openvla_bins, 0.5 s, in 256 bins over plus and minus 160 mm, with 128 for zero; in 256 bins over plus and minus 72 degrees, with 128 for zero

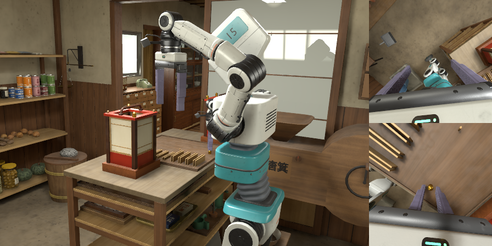R 150 145 1907, -3 98 22, -2 -22 98, 32. L -49 -64 1065, -3 97 22, -52 -20 83, 128. Base. Camera 604, 3 -98 -22

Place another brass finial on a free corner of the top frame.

127 145 132 128 128 128 64 128 128 128 128 128 128 255 128 128 128
